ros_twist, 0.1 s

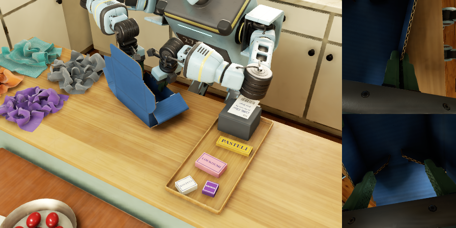R 486 -82 78, 3 4 -100, 97 -26 1, 78. L 436 27 48, -6 -30 -95, -97 25 -2, 3. Base. Camera 1413 816 987, -60 -46 -65, -60 80 -1

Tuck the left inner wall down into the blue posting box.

right_twist: {linear: {x: 0.000, y: 0.000, z: 0.000}, angular: {x: 0.00, y: 0.00, z: 0.00}}
right_gripper: {position: 0.080}
left_twist: {linear: {x: 0.003, y: -0.001, z: 0.010}, angular: {x: 0.01, y: 0.03, z: 0.01}}
left_gripper: {position: 0.000}
cmd_vel: {linear: {x: 0.000, y: 0.000}, angular: {z: 0.00}}
